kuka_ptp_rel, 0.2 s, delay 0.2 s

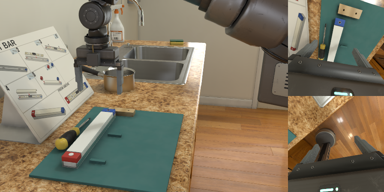R joints -20 137 38 119 -73 41 150, 409 -375 313, 0 0 -100, 0 -100 0, 110. L joints 116 26 -122 96 -67 21 -91, 559 233 135, 1 -1 -100, -93 -36 0, 110. Torso joints 779. Camera -13 859 427, 52 -78 -35, -83 -55 0

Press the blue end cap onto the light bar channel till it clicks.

R: PTP_REL {A1 0.00, A2 -0.04, A3 -0.04, A4 -0.01, A5 -0.01, A6 -0.02, A7 -0.05}
